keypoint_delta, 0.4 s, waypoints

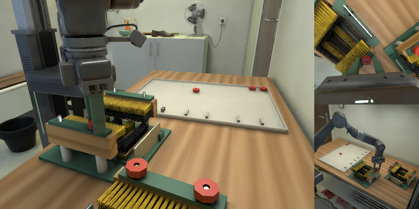R -114 180 358, 0 100 0, 46 0 -89, 38. Base. Camera 301, 0 38 92, 100 1 0

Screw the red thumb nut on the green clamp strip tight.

R500500499471500463529500537 B500501500
